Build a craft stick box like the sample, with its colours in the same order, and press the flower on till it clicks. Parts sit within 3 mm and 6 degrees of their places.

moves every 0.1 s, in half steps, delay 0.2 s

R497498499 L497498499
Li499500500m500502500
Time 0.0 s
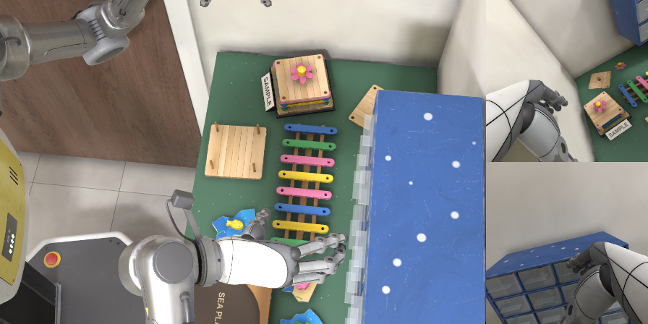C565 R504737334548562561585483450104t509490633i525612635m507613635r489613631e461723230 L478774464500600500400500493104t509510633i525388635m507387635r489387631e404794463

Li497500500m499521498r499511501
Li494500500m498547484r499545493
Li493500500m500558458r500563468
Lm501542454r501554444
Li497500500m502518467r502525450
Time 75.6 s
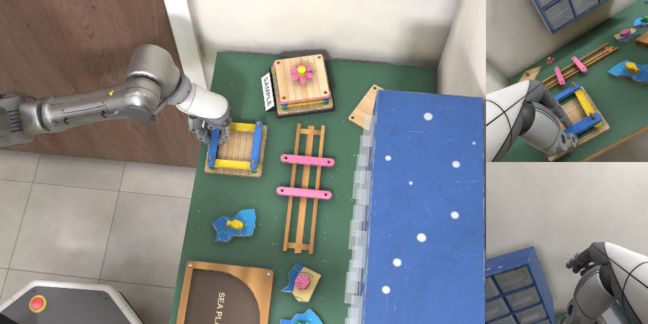C565 R485737275558563552575483436104t509490633i525612635m507613635r489613631e425723180 L462827416498599488401499512004t516464635i517436636m507452568r489454560e356805418

Li500499500
Lt500501500
Lt500503500i500497500
Lt499504500i499496500
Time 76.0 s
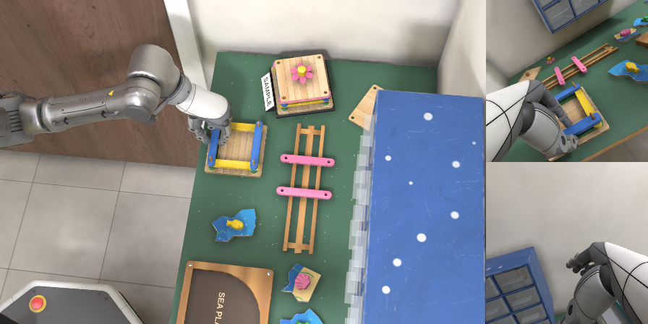C565 R485737275558563552575483436104t509490633i525612635m507613635r489613631e425723180 L462827416498599488401499512007t516466635i517434636m507452568r489454560e356805418

Lt499503500m500500502r500501502
Lt500501500m500501505r500501506
Lt500499500m500501504r500501506
L500488500500502500500m500501507r500501506
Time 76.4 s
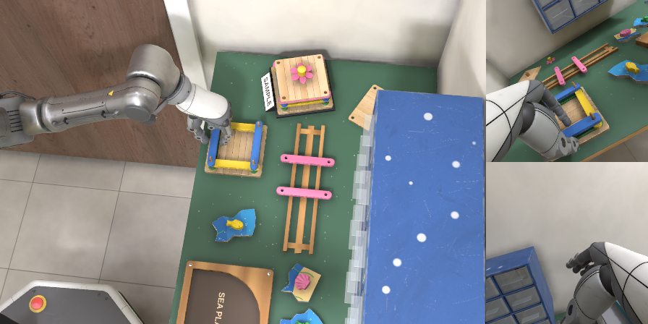C565 R485737275558563552575483436104t509490633i525612635m507613635r489613631e425723180 L462827416498599488401499512012t515469635i516430636m507452570r489455562e356805418

L502476499501504497500m500500505r500501505
L507468497504514494500i500501500m500499505r500501504
L514468492508526488500i500501499m500499504r500501503
L526476490511534485500
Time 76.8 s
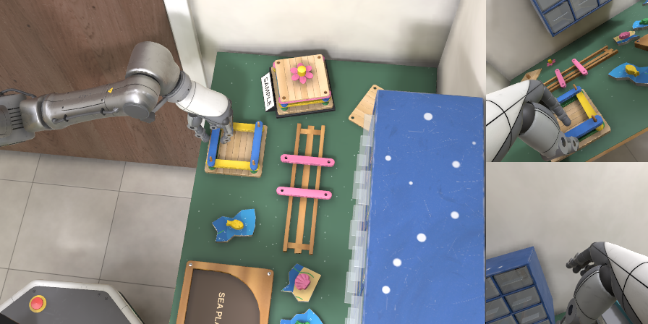C565 R485737275558563552575483436104t509490633i525612635m507613635r489613631e425723180 L463824416499599489401501516011t515468635i516430636m507453576r489456570e357803421

L532490489511536485500
L539498489511536485500m499500501
L539498489510536483500
L540496486510536483500
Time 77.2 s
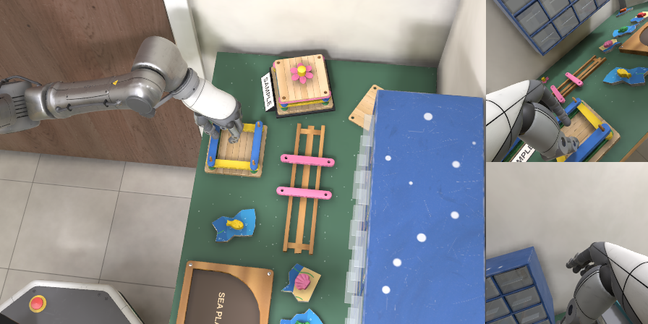C565 R485737275558563552575483436104t509490633i525612635m507613635r489613631e425723180 L470821414508600497409508540011t515468635i516431635m507452579r489457571e361800426

L539498489511536485500
L540498488511536485500
L539498489510536483500e538488515
L539498489510536483500e539488512
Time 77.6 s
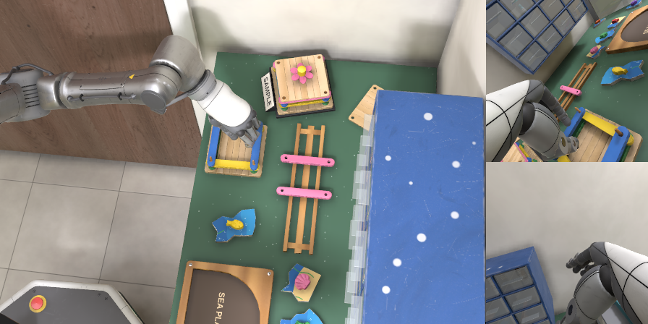C565 R485737275558563552575483436104t509490633i525612635m507613635r489613631e425723180 L479821412518598501423513563011t515468635i516431635m506453580r489457571e368796431

L538498487512536482500
L540496488512536482500
L539498489511536485500
L539498491511536485500
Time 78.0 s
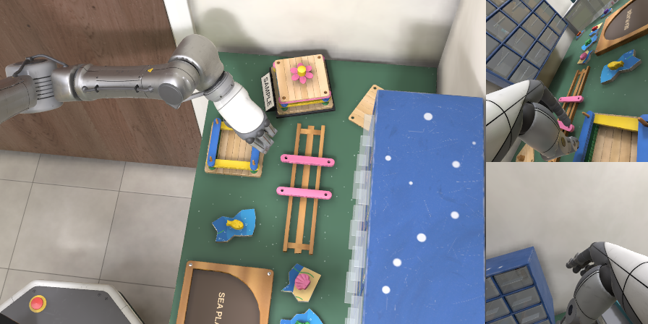C565 R485737275558563552575483436104t509490633i525612635m507613635r489613631e425723180 L488821410530595503444515581011t515468635i516431635m506453580r489457571e375793434

L539498489511536485500
L539498489511536485500i501500500
L539498489511536485500
L539498491512536482500
